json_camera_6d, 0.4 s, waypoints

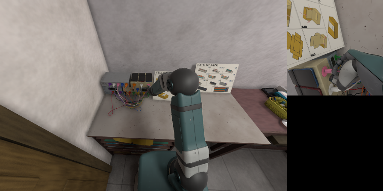R 41 -75 903, -38 -56 74, 25 71 66, 0, tips 18 38 106, 20 48 107, 6 45 62. Base. Camera 757, 0 -68 -74
{"arm": {"position": [0.041, -0.075, 0.903], "rotation": [0.892, -0.433, 0.129, 0.247, 0.706, 0.664], "gripper": 0.000, "thumb": [0.018, 0.038, 0.106], "index": [0.020, 0.048, 0.107], "middle": [0.006, 0.045, 0.062]}, "base": [0.000, 0.000, 0.000]}

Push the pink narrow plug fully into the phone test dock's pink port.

{"arm": {"position": [0.042, -0.079, 0.907], "rotation": [0.889, -0.438, 0.134, 0.246, 0.704, 0.666], "gripper": 0.000, "thumb": [0.020, 0.057, 0.094], "index": [0.024, 0.032, 0.094], "middle": [0.006, 0.045, 0.062]}, "base": [0.000, 0.000, -0.001]}
